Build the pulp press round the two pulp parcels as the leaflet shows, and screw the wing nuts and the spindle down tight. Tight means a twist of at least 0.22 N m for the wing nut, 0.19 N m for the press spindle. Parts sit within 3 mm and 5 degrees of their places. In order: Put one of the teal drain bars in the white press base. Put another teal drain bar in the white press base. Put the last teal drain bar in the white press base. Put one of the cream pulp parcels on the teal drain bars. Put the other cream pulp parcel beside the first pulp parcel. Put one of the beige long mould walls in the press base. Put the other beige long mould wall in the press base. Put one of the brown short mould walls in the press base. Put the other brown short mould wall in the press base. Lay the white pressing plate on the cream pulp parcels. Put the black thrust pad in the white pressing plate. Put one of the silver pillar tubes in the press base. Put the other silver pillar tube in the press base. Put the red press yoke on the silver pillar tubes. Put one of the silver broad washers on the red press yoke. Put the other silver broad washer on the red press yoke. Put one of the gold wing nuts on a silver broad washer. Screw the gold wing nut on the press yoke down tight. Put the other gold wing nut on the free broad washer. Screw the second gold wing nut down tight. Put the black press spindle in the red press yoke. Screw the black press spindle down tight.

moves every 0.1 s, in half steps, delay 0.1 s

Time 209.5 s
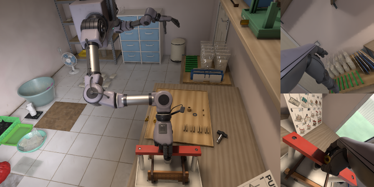C537 R519670375500600500491500400032t515524624i523571625m505571626r488543556l472540551e440625422 L558629634543590498410543504096t515512623i526395624m505394625r484394622l460398603e445625667

R502504498
R500506498
R500508500
R500508500
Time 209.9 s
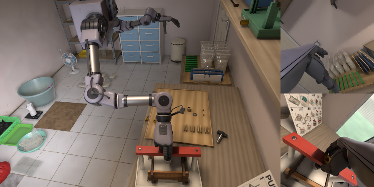C537 R519672375500600500491500400032t515524624i523570625m505571626r488543556l472540551e441626423 L558629634543590498410543504096t515512623i526395624m505394625r484394622l460398603e445625667

R502506498
R502506498t504530490i499484496m500485495
Rt501511498i500494499m500495499
Rt500499500i500501500m500501500
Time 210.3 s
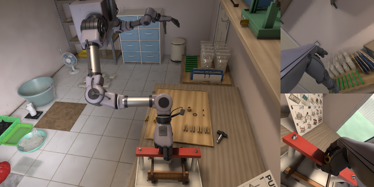C537 R519674375500600500491500400032t515524624i523571625m505571626r488543556l472540551e441628424 L558629634543590498410543504096t515512623i526395624m505394625r484394622l460398603e445625667

hold
R500500500i500501500m500501500
Rt500500499i500501500m500501500
Rt500498500i500503500m500503500
Rt500493500i501507500m500506500r500499503l500499502
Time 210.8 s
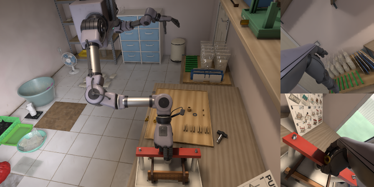C537 R519674375500600500491500400037t515521625i523573626m505573626r488543556l472540551e441628424 L558629634543590498410543504096t515512623i526395624m505394625r484394622l460398603e445625667

R500500500500498500500t500490500i501509500m500508499r500499505l501498505
Rt500494500i501506500m500505499r500499505l501498506
Rt500498500i500502500m500501499r500499506l500499505
Ri500498500r500499505l500500504
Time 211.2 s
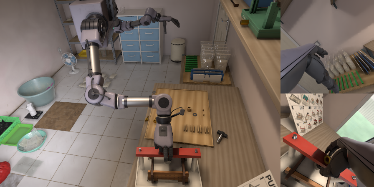C537 R519674375500600500492500400053t515513624i524581626m505580625r488542560l473538555e441628424 L558629634543590498410543504096t515512623i526395624m505394625r484394622l460398603e445625667

Rt500501500r500499504l500500502
hold
hold
R502480502l500500501
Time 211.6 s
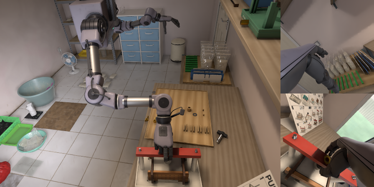C537 R519674375500600500492500400051t515514624i523579626m505579625r489540565l473538559e441628424 L558629634543590498410543504096t515512623i526395624m505394625r484394622l460398603e445625667

R507462509500496500500
R523454532500480500500
R538464561502466500500
R551482584502456500500
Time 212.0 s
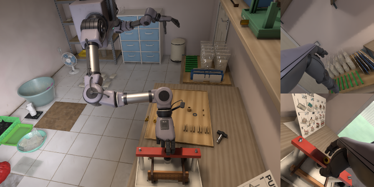C537 R522666379501600500501500400050t515514624i523579626m505579625r489540565l473538560e440625422 L558629634543590498410543504096t515512623i526395624m505394625r484394622l460398603e445625667

R559496595500448500500
R562510600500446500500
R563518598500446500500
R563528598500446500500
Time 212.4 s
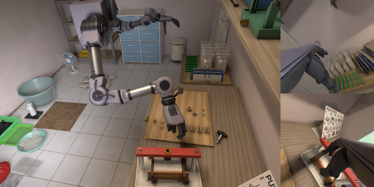C537 R534666400500600500537500407050t515514624i523579626m505579625r489540565l473538560e443634430 L558629634543590498410543504096t515512623i526395624m505394625r484394622l460398603e445625667

R559536593500448500500
R558544591502450498500
R556546589502450498500
R554548588500450500500
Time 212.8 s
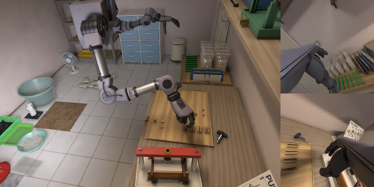C537 R546674420500600500569500428050t515514624i523579626m505579625r489540565l473538560e450646448 L558629634543590498410543504096t515512623i526395624m505394625r484394622l460398603e445625667

R556550591500450500500
R556548589500452498500
R556548589500452498500
R556548589502450500500
